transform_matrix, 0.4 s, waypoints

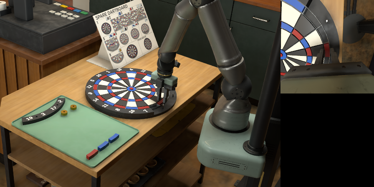R 346 -133 43, 0 0 -100, -94 33 0, 21. Base. Camera 75 1518 1029, 19 -84 -50, -96 -26 7
matrix: -0.335 -0.942 -0.002 0.346 -0.942 0.335 -0.002 -0.133 0.003 0.001 -1.000 0.043; gripper: 0.021
base: 0.000 0.000 0.000

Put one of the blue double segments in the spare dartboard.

matrix: -0.329 -0.944 0.003 0.347 -0.944 0.328 -0.003 -0.129 0.002 -0.004 -1.000 0.057
